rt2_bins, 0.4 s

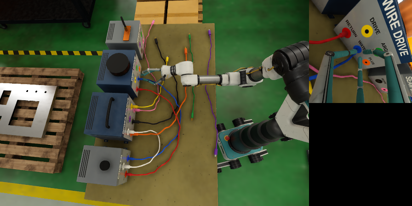R 582 -549 74, 86 -34 -39, -14 -89 44, 21, tips 0 -20 198, 13 8 197, -14 7 198. Base. Camera 540 16 1089, 2 -34 -94, -96 27 -12

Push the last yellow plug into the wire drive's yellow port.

0 105 117 127 133 141 71 207 128 127 129 130 129 129 126 130 129 128 128 128
